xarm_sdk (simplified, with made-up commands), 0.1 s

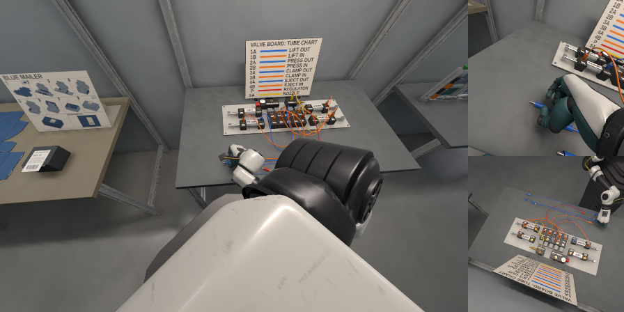R 309 -288 25, 23 26 -94, 75 -66 0, 10, tips 18 29 107, 18 64 107, 6 44 74, -10 40 66, -21 39 60. Base. Head -45 60. Camera 37 -51 695, 35 -35 -87, -71 -71 0
arm.set_servo_cartesian([309.1, -288.0, 24.6, 180.0, -20.3, 48.6])
arm.set_gripper_position(84)
arm.move_thumb(17.9, 29.3, 106.5)
arm.move_index(18.1, 64.0, 107.5)
arm.move_middle(6.5, 43.6, 74.0)
arm.move_ring(-9.8, 40.1, 65.8)
arm.move_little(-21.0, 38.9, 59.8)
base.move(0.0, 0.0, 0.0)
head.move(-44.9, 60.0)

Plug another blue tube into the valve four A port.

arm.set_servo_cartesian([309.6, -286.2, 19.6, 180.0, -20.2, 48.7])
arm.set_gripper_position(85)
arm.move_thumb(18.0, 29.1, 107.0)
arm.move_index(18.5, 63.2, 107.4)
arm.move_middle(6.5, 43.7, 74.2)
arm.move_ring(-9.9, 40.0, 65.8)
arm.move_little(-21.0, 39.0, 59.5)
base.move(0.0, -0.1, 0.0)
